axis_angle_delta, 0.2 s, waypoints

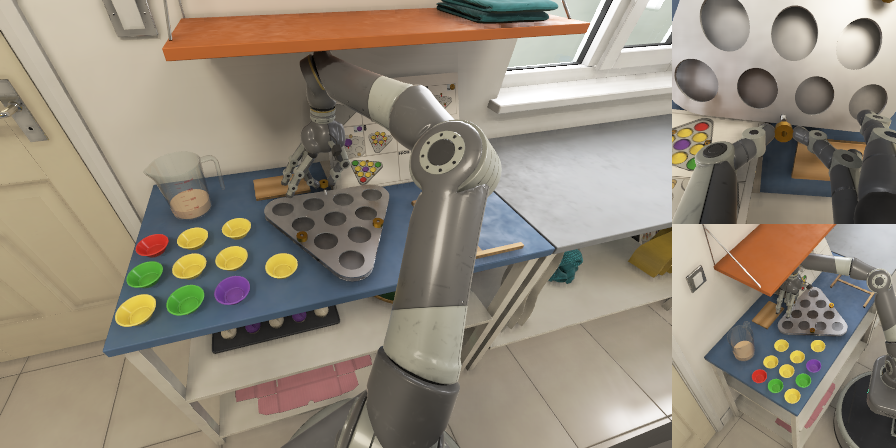R 639 -224 820, 1 2 -100, 20 98 2, 22, tips 0 -24 176, 30 102 173, 0 21 178, -30 102 173. Base. Head -31 42. Camera 12 113 1300, 63 -38 -67, -52 -86 0

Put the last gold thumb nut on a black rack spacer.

position: -0.8 0.2 -0.1; rotation: 0.10 -0.18 -0.98 0.1; gripper: 0.7; thumb: 0.0 0.3 -0.1; index: 0.0 0.3 -0.3; middle: 0.0 -0.6 -0.2; ring: 0.0 0.3 -0.1
head: 0.1 0.0
